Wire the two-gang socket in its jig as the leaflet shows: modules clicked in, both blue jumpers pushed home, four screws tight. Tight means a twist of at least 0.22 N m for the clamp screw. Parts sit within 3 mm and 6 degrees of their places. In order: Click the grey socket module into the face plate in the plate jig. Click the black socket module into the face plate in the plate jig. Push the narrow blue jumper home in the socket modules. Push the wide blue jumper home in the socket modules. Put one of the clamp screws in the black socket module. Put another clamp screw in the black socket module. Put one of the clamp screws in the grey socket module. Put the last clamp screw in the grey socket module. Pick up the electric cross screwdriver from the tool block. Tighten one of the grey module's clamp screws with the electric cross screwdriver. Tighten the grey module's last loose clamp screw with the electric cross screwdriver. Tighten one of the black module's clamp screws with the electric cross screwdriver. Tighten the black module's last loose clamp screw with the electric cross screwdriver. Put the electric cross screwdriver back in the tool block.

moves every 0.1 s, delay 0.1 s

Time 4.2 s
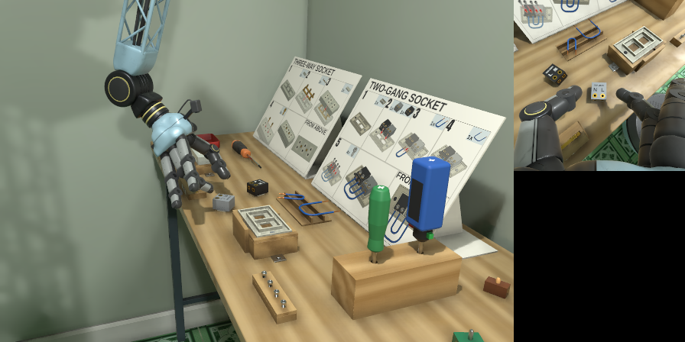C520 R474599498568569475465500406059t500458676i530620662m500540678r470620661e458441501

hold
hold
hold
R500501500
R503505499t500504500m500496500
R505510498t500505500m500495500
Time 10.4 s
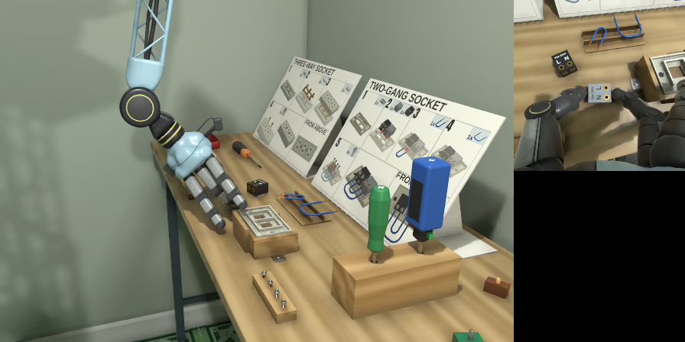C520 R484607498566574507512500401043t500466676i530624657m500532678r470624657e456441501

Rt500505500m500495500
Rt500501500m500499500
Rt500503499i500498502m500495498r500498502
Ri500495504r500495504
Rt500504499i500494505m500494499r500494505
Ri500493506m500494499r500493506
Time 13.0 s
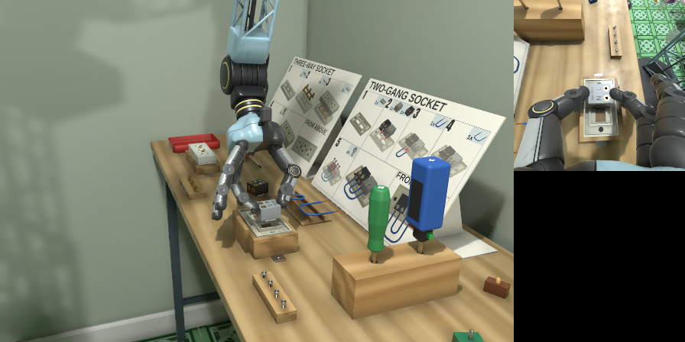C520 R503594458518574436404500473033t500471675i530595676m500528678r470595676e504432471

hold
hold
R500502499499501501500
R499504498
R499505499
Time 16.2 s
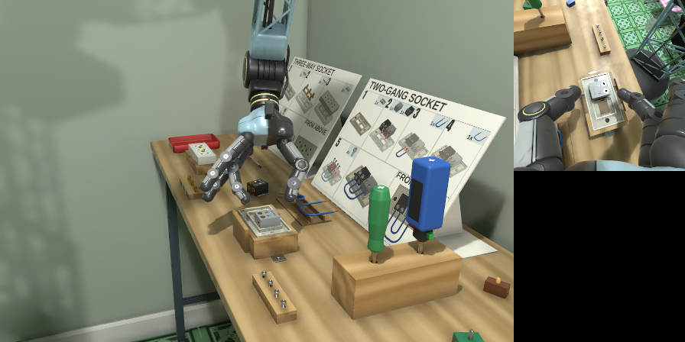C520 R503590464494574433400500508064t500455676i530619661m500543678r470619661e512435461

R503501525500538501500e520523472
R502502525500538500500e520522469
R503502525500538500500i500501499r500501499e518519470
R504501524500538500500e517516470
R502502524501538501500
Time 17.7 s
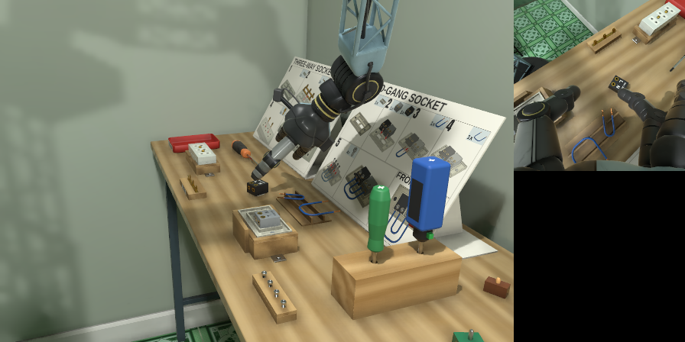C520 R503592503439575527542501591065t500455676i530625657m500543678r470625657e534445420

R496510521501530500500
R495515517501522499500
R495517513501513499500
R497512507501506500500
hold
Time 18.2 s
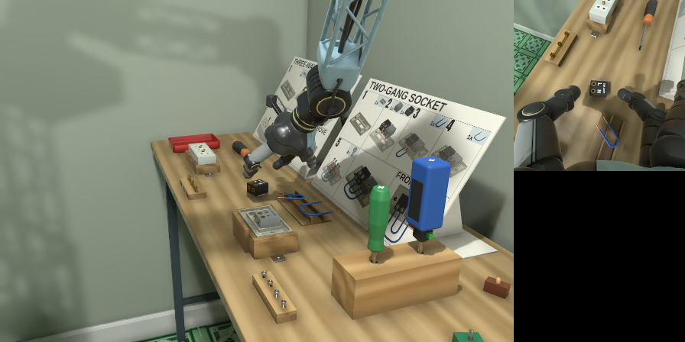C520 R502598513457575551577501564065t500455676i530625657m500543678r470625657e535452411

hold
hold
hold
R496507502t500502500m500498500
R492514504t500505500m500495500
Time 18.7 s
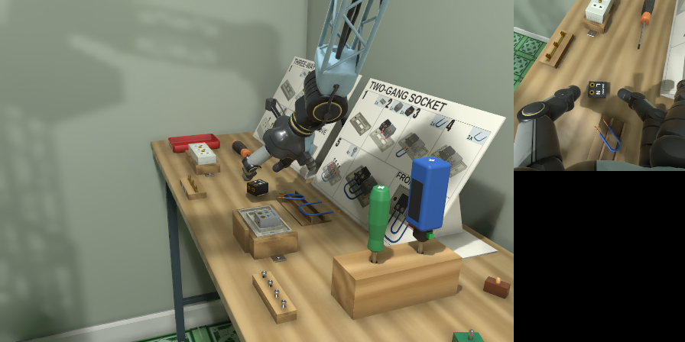C520 R502599514458574552578501562065t500455676i530625657m500543678r470625657e535454410

R491518506
R494517506500501499500t500505500m500495500
R496513504t500505500m500495500
R498508502t500505500m500495500
R498504501t500505500m500495500
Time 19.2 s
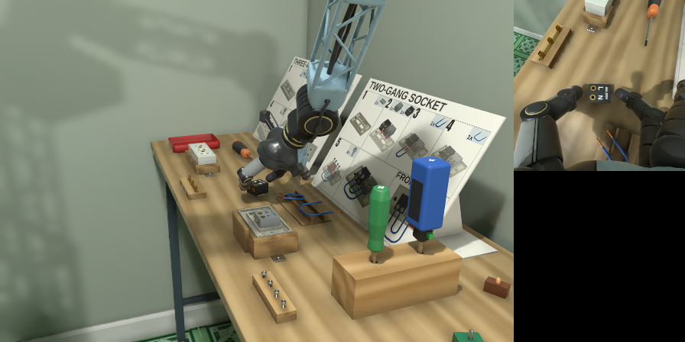C520 R499607516459574553579500562052t500461676i530625657m500536678r470625657e533462413

Rt500505500m500495500
Rt500505500m500495500
Rt500505500m500495500
Rt500505500m500495500
Rt500505500m500495500
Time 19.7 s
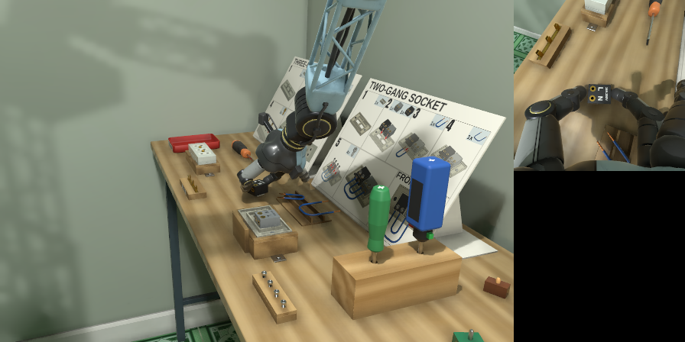C520 R498607517459574553579500562038t500468676i530625657m500529678r470625657e533462413

Rt500501500m500497499
Rt500502499i500495505m500495498r500495505
Rt500503499i500493506m500493498r500493506
Rt500504499i500493506r500493506
R500498500t500506499m500492498
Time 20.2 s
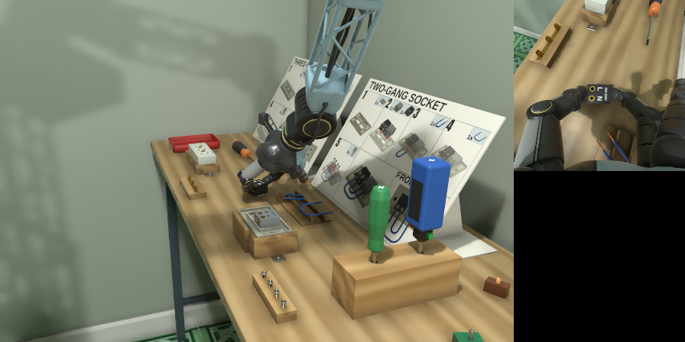C520 R498607517459574553579500562036t500468676i530620661m500528678r470620661e533462413

R500487499t500513496i500495504m500481494r500495504
R500476496t500521493i500494505m500470488r500494505
R501471483500503500500t500524491i500492506m500465485r500492506
R501473467500506500500t500523492
R501480453500509500500m500465485
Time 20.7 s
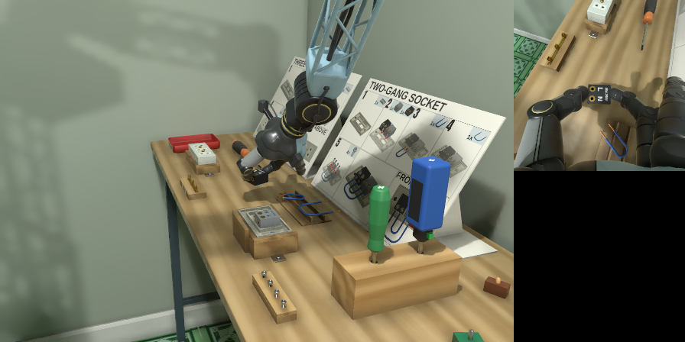C520 R498598512461575554581500559033t500470675i530611668m500527678r470611668e535455410

R501488447500510501500i500497502r500497502
R501494445500510501500i500497502r500497502
R501495445500510501500
R500494446500510501500
R500495447500509500500
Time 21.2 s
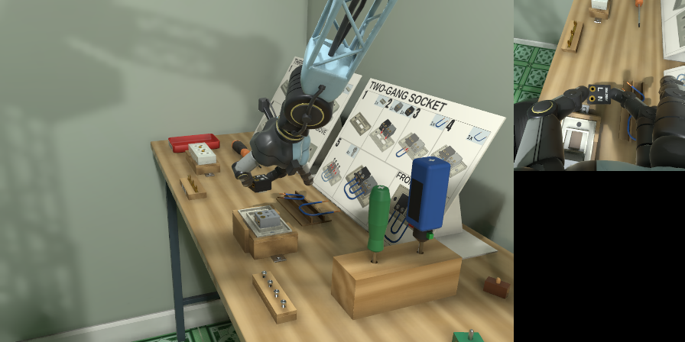C520 R500592482472575560591500542033t500470675i530607671m500527678r470607671e538450371

R500497453500507500500
R500500460500505500500
R501505472500503501500
R500509483
R500507493
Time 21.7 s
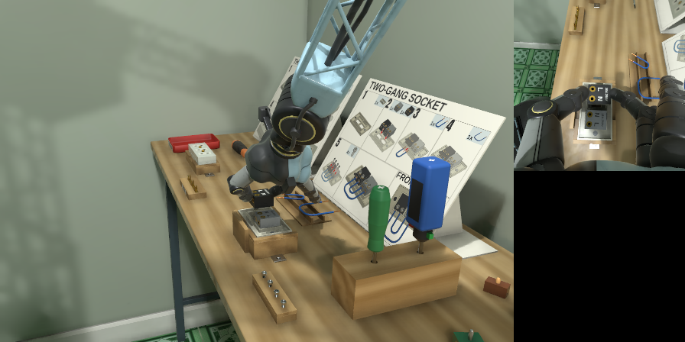C520 R500593464477574563594500534033t500470675i530607671m500527678r470607671e533453349

hold
R500500499
hold
R500500500
hold
hold
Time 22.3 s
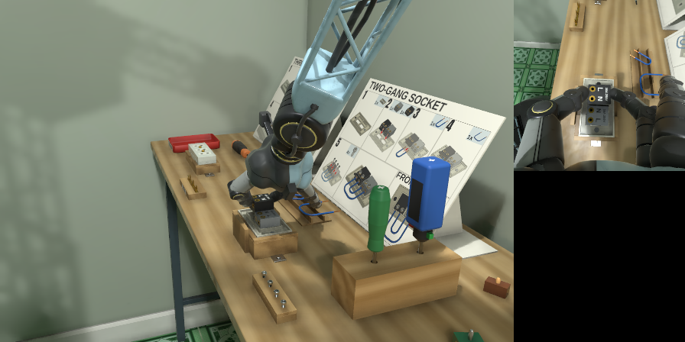C520 R500594464477574563594500534033t500470675i530607671m500527678r470607671e533453349

hold
R499502501500501499500
R498504501500502498500
R498505501
R499505500
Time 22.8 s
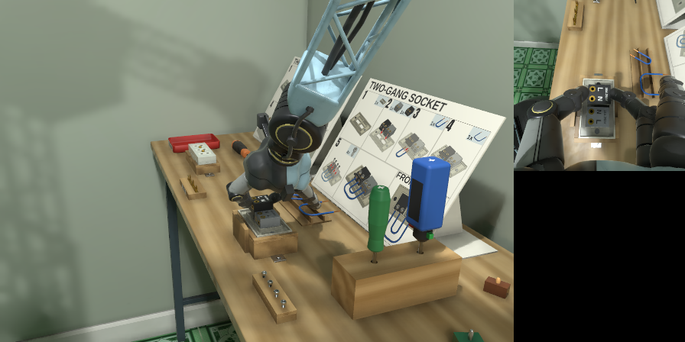C520 R500595464479575563594499533033t500470675i530607671m500527678r470607671e533454348

R500505500
R500505500
R500505500
R500507500
R500507500
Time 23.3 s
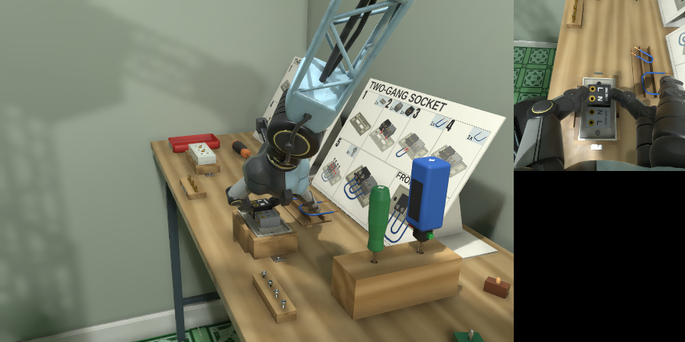C520 R499597464479575563594499533033t500470675i530607671m500527678r470607671e532457348

R500507500
R500508500
R500508500
R500508500
hold
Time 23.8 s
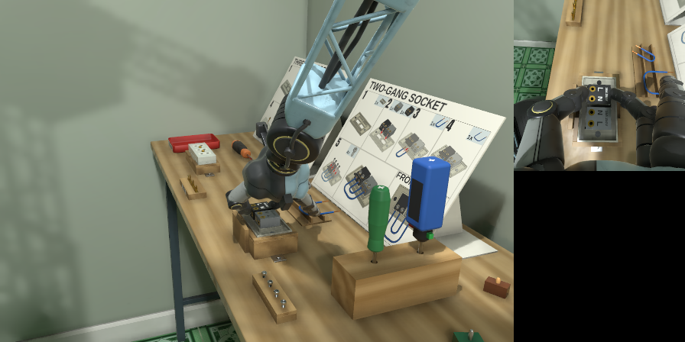C520 R499599464479574563594499533033t500471675i530607671m500527678r470607671e532459348

R500506500
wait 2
R500504500t500511497m500481494
R500502500t500499500m500499500
R500501500500500500500m500501500
R500500500
R500499500t500499500
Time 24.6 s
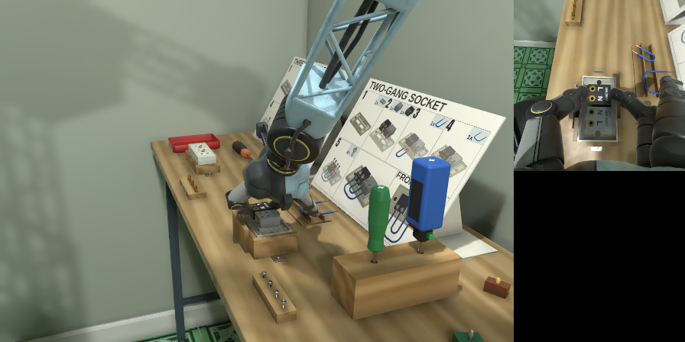C520 R499599464479574563595499533037t500469675i530607671m500529678r470607671e532459348

R500498500m500500499
Rt500495500i500501499m500504500r500501499
R500498500t500490500i500509493m500510500r500509493
R500493500t500489500i500514490m500511500r500514490
R500487500t500494500i500513490m500507500r500513490
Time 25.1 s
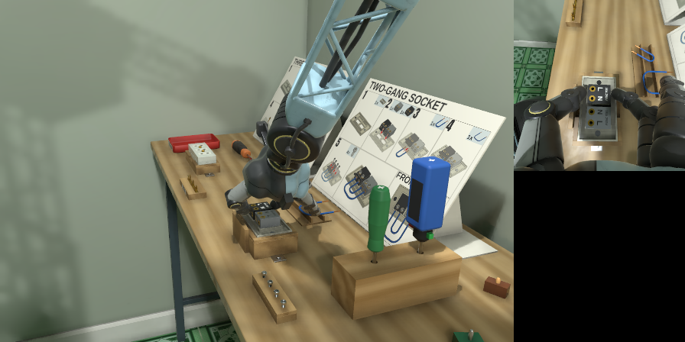C520 R500598464479574563595499533049t500463675i530611668m500535678r470611668e532457348

R500476500i500510492r500510492
R499469500i500506495r500506495
R500476501
Ri500502498r500502498
hold
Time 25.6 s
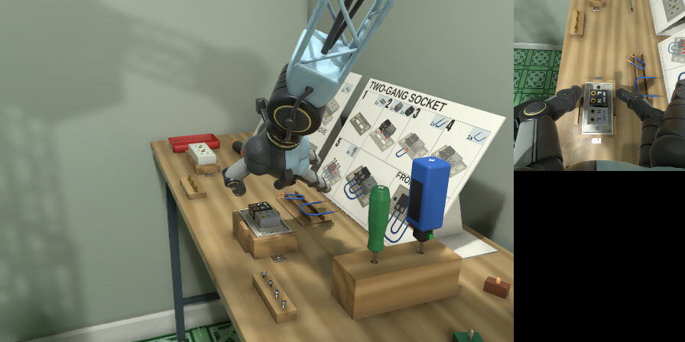C520 R499587464479575563595499532058t500459675i530624657m500540678r470624657e534448347

hold
Rt500499501i500503497r500503497
Rt500492503m500507502
R500500500t500477506m500524505
Rt500460503m500535503
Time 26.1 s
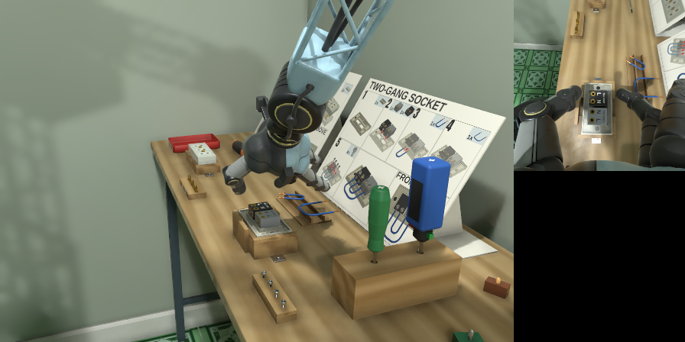C520 R499587464479574563595499533065t500455677i530622660m500543679r470622660e533448347

Rt500457498m500542498r500504496
Rt500471496m500530495
Rt500485496m500517496
Rt500491497r500503497
hold
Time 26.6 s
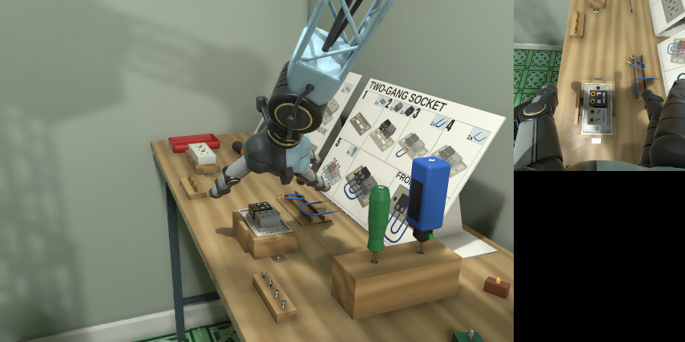C520 R499587464479574563595499533152t500411677i530622659m500590678r470622660e533448347

Rt500499499i500503497m500498500r500503497
R500497500t500505500m500494500
R500494501500499500500t500509500m500491500
R502493504499498499500t500510499i500503497m500490500
R504495507499497499500t500510499m500490500
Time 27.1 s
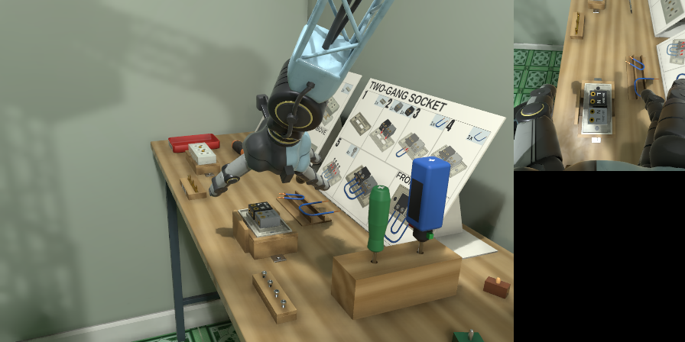C520 R500585464479574563594499533145t500414677i530621660m500582678r470621660e534445349

R506498510498495499500t500509499m500490499
R507500511497493498500t500507500m500490500
R508500511497492497500t500506500m500489500
R507501511497491497500t500506500m500489500
R507501510496490497500t500507500m500488500
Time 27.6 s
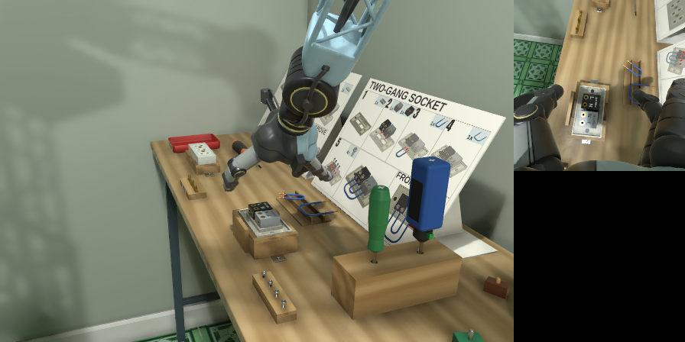C520 R503585469475578558590497544117t500426676i530621661m500566678r470621660e538437365

R507502511495489496500t500508500m500489500
R507502512496489496500t500508500m500489500
R506502512496489496500t500509499m500488499
R507502510496489495500t500509499m500488494
R506502511496489495500t500509500m500488489
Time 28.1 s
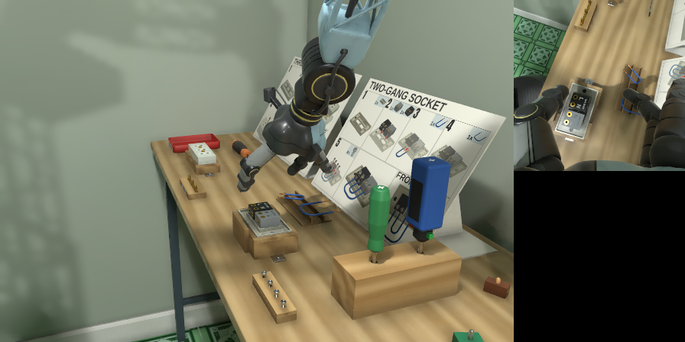C520 R506586474470583547580495560089t500437676i530621661m500549677r470621660e539428387

R506502511496489495500t500509500m500489485
R506502512497489495500t500510500m500490487
R507502511497489495500t500510499m500490493
R507502511497489495500t500510494m500490497
R506502511497489495500t500511489m500490500
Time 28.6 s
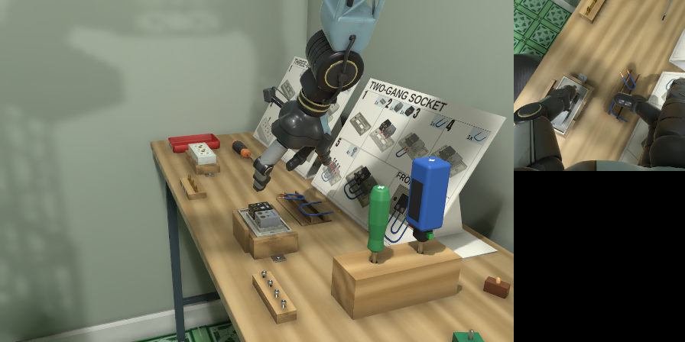C520 R510587480469588536565492575058t500450675i530621661m500531661r470621660e537422406

R506503511497489495500t500511485m500489500
R506503511498489494500t500510487m500489500
R507503511498489494500t500510492m500494500
R506502511498489494500t500508497m500496500
R506502511498489494500t500507500
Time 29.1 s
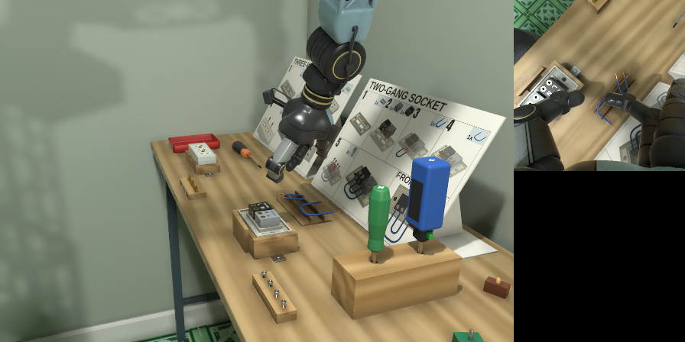C520 R513589485471592528550490586029t500466658i530621661m500517660r470621660e533420419

R505503511499489494500t500505500
R506503511499489494500t500506500
R507502511499489494500t500506500
R506502511499489494500t500506500
R506503511500489494500t500506500
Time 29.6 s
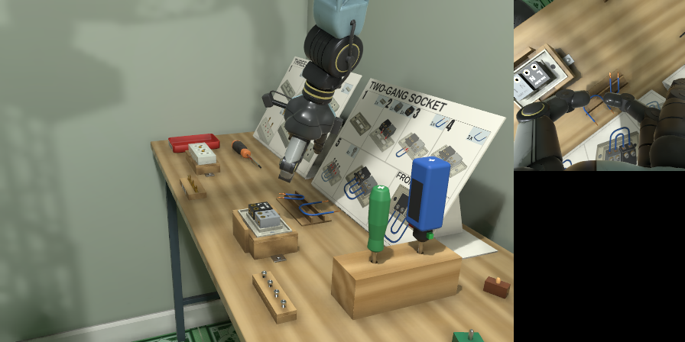C520 R516590490476595521530487594019t500474658i530621661m500516660r470621660e529418432

R506504510500489494500t500505500
R506505509500489494500t500505500
R506505510501489494500t500502498i500503497m500495497r500503497
R505506510501489494500t500501500i500504496m500499500r500504496
R505508508501489494500t500501500i500503497r500503497
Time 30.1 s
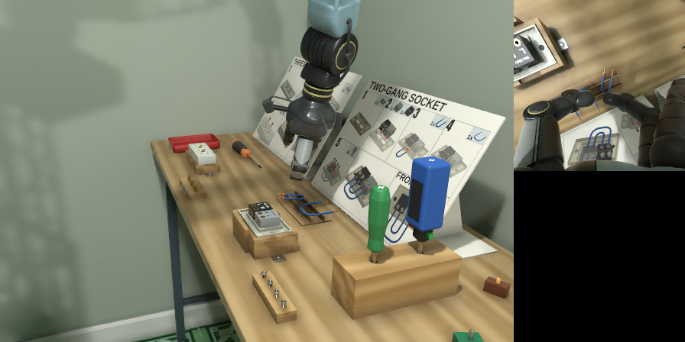C520 R519593495481597517510484598011t500481658i530621661m500515660r470621660e524419441

R504509507501490494500i500503497m500502501
R503509506502490494500t500501500r500503497
R503509505502490494500i500503497r500503497
R503509504502491495500i500503497
R502509503501492496500i500506494r500503497
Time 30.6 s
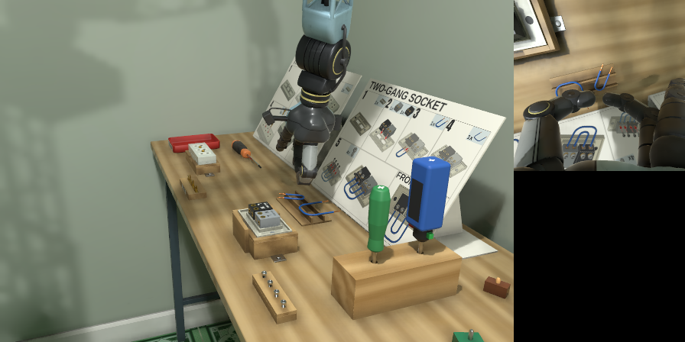C520 R522597499488598517489482598010t500482658i530618662m500515660r470619662e522422447

R501509502502492496500r500506494
R501510502502493496500
R500511501502494497500
R500510501501495497500
R500509500501497498500
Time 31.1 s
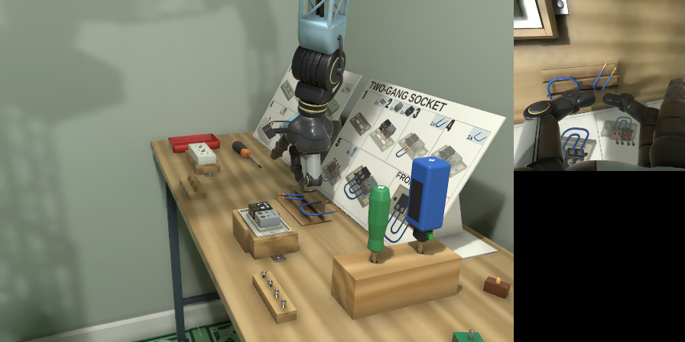C520 R523603500492598519474480594010t500482658i530619662m500515660r470619662e520427450

R500508501501498499500
R500508499
R500506500500499499500
R500504500
R500502501
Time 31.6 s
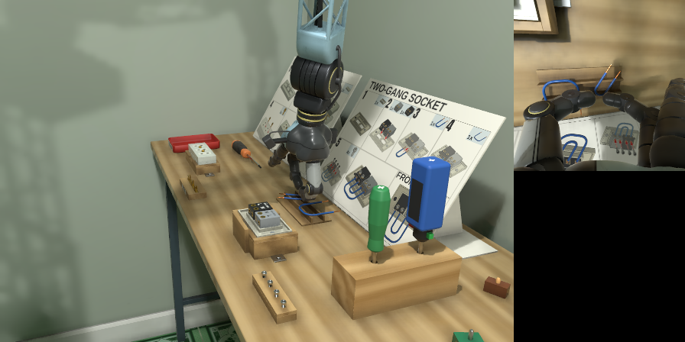C520 R523607500493598519470479593010t500482658i530619662m500515660r470619662e520430450

R501501499
hold
hold
hold
R499505499
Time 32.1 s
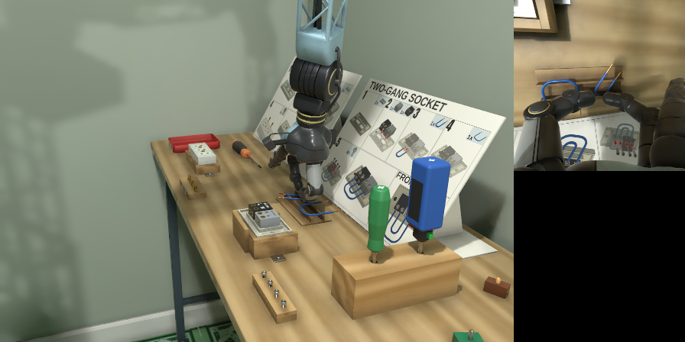C520 R523607500493598519470480593010t500482658i530619662m500515660r470619662e520430451

R499509498
R499510498
R500507499
R500505499
R500505500
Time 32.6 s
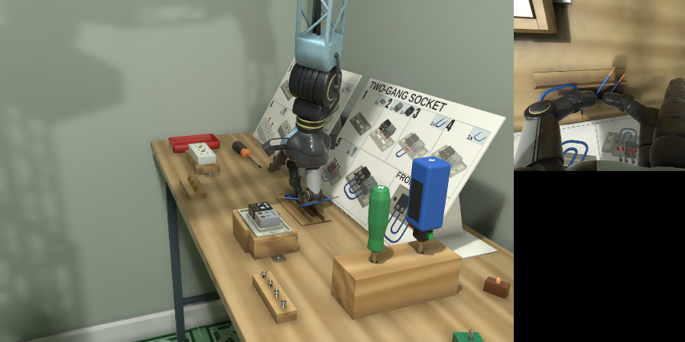C520 R523610500494598519470480593008t500484657i530619662m500515660r470619662e520433451

R500505500
Rt500497503
Rt500496504
hold
Rt500498503m500498500
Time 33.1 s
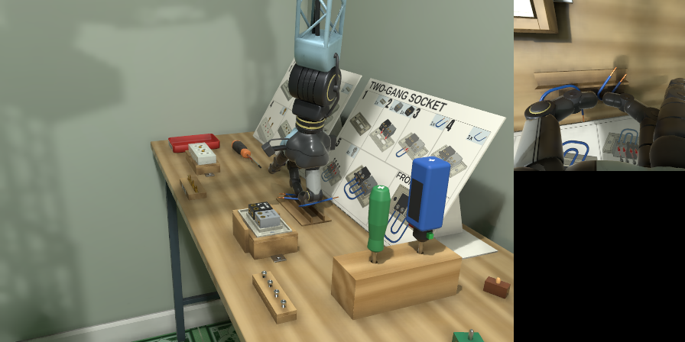C520 R523610500494598518470481594007t500485656i530619662m500515660r470619662e519433452

Rt500502502m500495500
Rt500503502
Rm500495500
Rt500502502m500495500
Rt500502502
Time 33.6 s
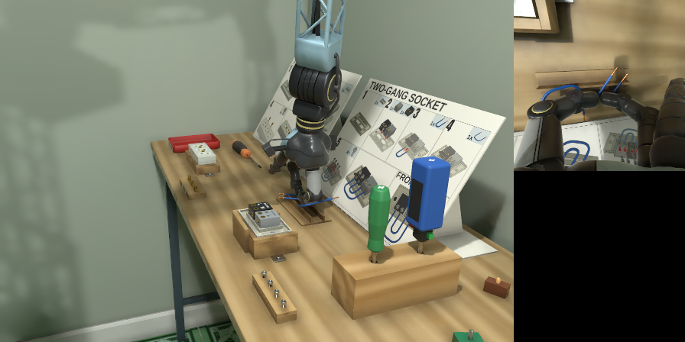C520 R523611499494598518470481594000t500488656i530619662m500511660r470619662e519433452

Rt500502502
Rt500500501i500505495m500497498r500505495
Rt500501499i500503498m500493496r500503498
Rt500504498i500498501m500489494r500498501
Ri500494504r500494504
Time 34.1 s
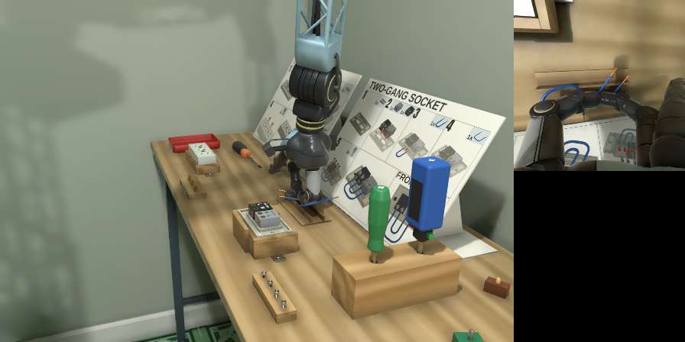C520 R523611499494598518470481593000t500490656i530620662m500508660r470620662e519433452

R499502502t500503499i500492506m500491495r500492506
R499492502501501501500t500502500i500492505m500493496r500492505
R498479501501502501500i500492505m500494497r500492505
R496466497500511500500t500501500i500492505m500495497r500492505
R491461492499523500500i500492505r500492505
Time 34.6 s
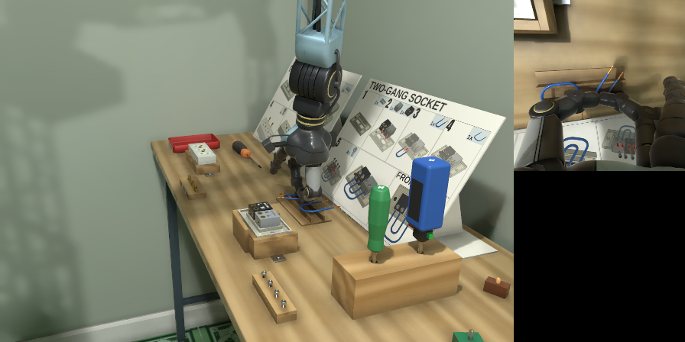C520 R522605500494598519473480594000t500489657i530608669m500508660r470608669e519425452

R485468488499532500500t500501500i500493504m500496498r500493504
R481480483498536500500i500498501r500498501
R478491479498537500500i500502499r500502499
R477497478498537500500i500504497r500504497
R476500477498537501500t500501500i500504497r500504497
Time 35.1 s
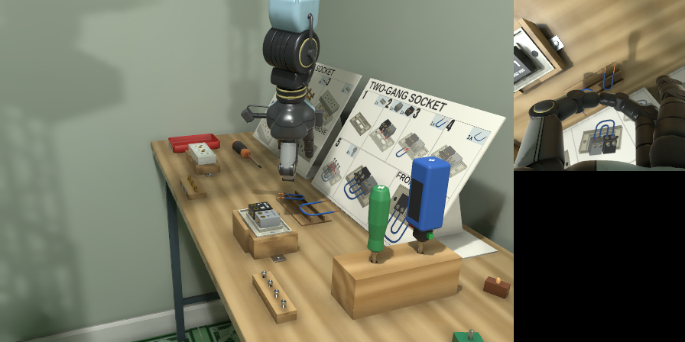C520 R515593493504598518525482595000t500489657i530602673m500508661r470602673e509411462

R477500478498537501500i500504498m500496498r500504498e487498514
R477500478498537501500i500504498r500504498e490499510
R477501477498537501500e492500508
R477501478499536501500i500501499r500501499e495501506
R477500478499536502500i500501499r500501499
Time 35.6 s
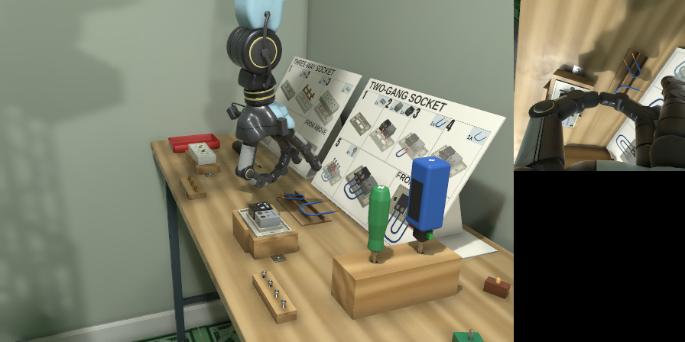C520 R504593480512599509579485559000t500489657i530608669m500508661r470608669e503410468

R477500477499537502500i500502499r500502499
R477500478499537502500
R477500478500537501500
R478500478500537501500
R478501476500536502500
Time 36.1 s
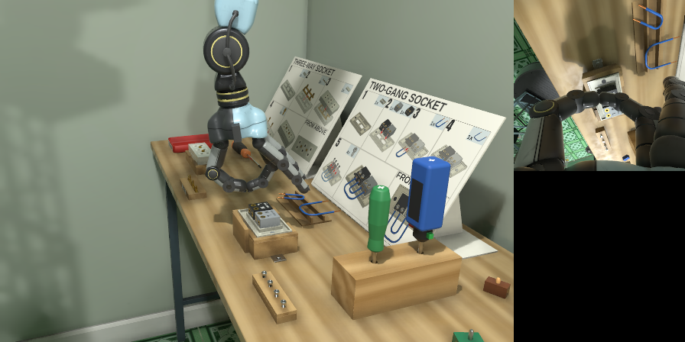C520 R491593468513599499599487490000t500489657i530610668m500508661r470610668e508412463

R478502477501535502500
R479507477501530502500
R482513478500524501500
R491518485500514501500
R500519495500506500500
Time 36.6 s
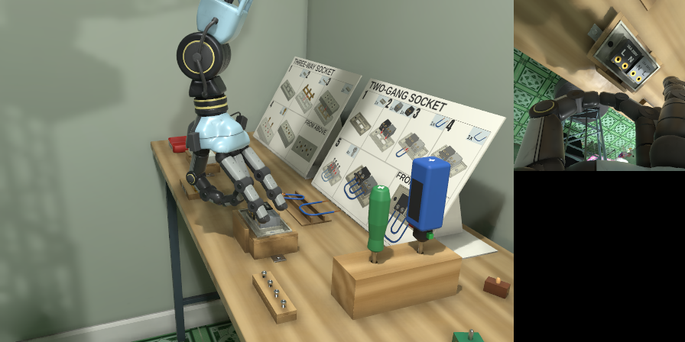C520 R481596457509599494581489443000t500489657i530610668m500508661r470610668e519420451

R504512500
hold
R500500500
hold
hold
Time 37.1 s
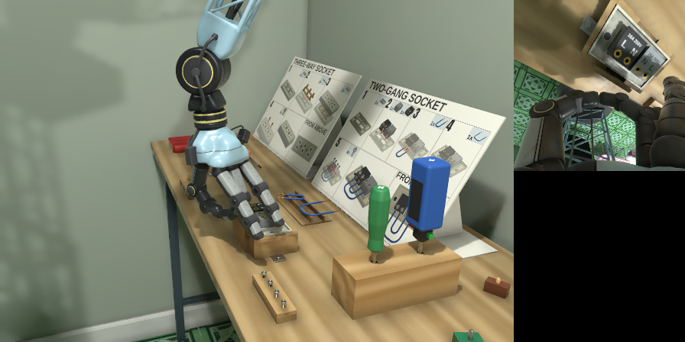C520 R481601455509599494578489438000t500489657i530610668m500508661r470610668e520426450

hold
R503489503500494500500
R507479507500488500500t500499500i500503498m500499498r500503498
R512479514500478500500t500496501i500509493m500503499r500509493e484469518
R516488518500469500500t500494501i500513490m500507499r500513490
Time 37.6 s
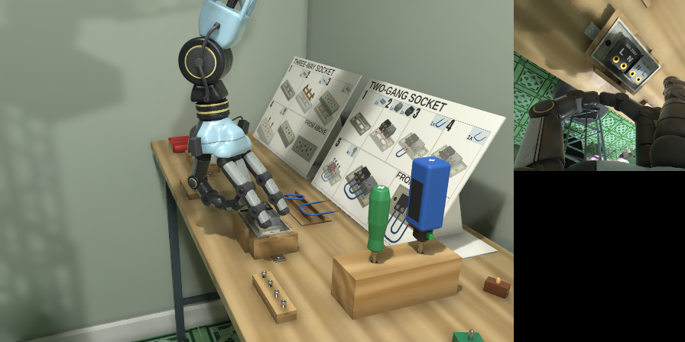C520 R483595457509599495585489448000t500488657i530612667m500508661r470612667e518421452

R519495520500463500500i500512491r500512491
R518498519500462500500m500505500
R517499518500462500500
R518499518500462500500
R518500518499463500500
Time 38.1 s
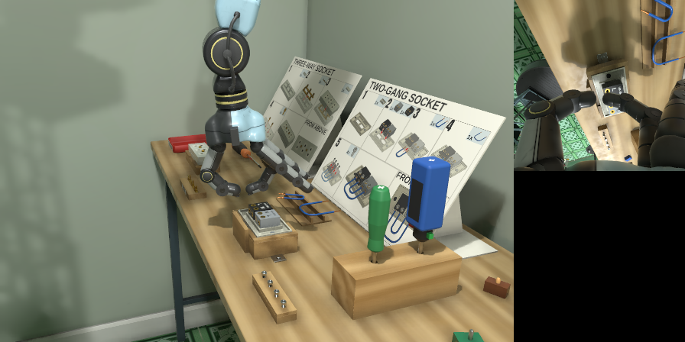C520 R493593468510599502598490518009t500483658i530623658m500515660r470623658e507411465

R519500519499463500500i500502498r500502498
R518500519500462500500
R518499518500462500500
R518499518500463500500
R518500519500463500500
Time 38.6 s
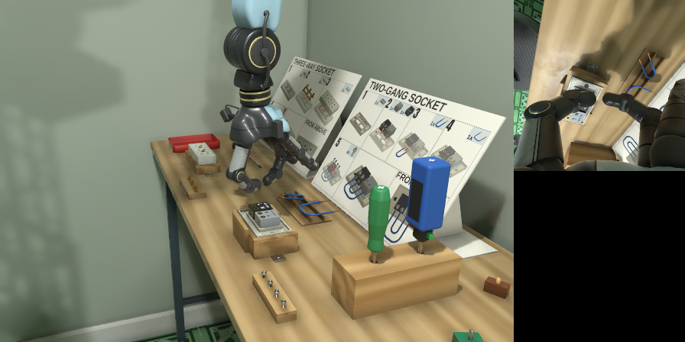C520 R502593478506600507564491576010t500483658i530623659m500515660r470623659e502409469

R518500518500463500500
R519500518500463500500
R519500518500463500500
R518500519500463500500
R519499519500462500500
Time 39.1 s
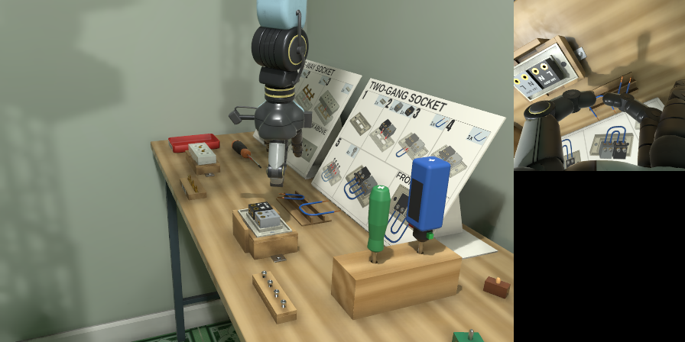C520 R511594487500600509508491599010t500483658i530623659m500515660r470623659e504410467

R519500519500462500500
R518501518500463500500
R518504518500463500500
R517508517500463500500
R515513515500464500500e516524483
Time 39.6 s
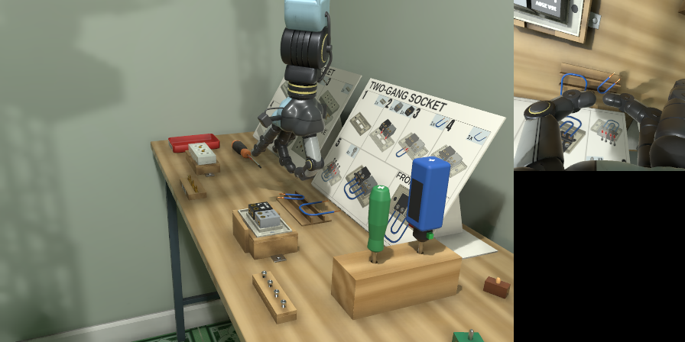C520 R520595497495600506443492581010t500483658i530623659m500515660r470623659e512415460

R511519512501468500500e513530487
R508523509501473500500
R504525504500482500500
R502521501500490500500
R499513500
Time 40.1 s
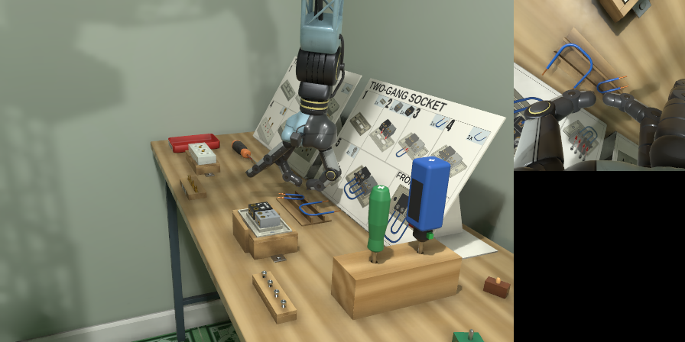C520 R524606501491600502411491545010t500483658i530623659m500515660r470623659e518432453

hold
R500500500
hold
hold
R499504500500499499500
R499508500
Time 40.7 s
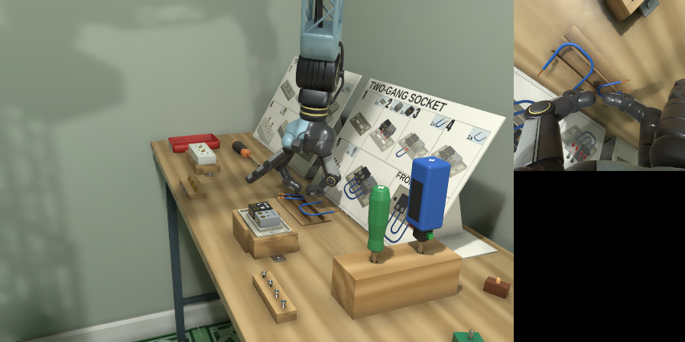C520 R524608501492600503411491544010t500483658i530623659m500515660r470623659e518433453

R499509500
R500507499
R500505499
hold
hold
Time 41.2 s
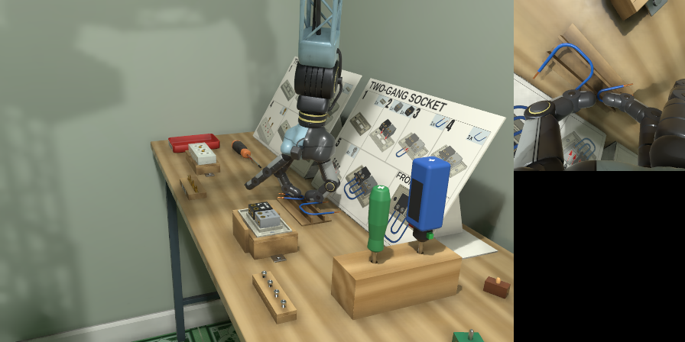C520 R524611501493600503410492544009t500483658i530623659m500515660r470623659e518436454

R500501500t500501500i500502498m500498500r500502498
Rt500505500m500495500
hold
Rm500495500
R499501500t500503501m500495500
Rt500503501
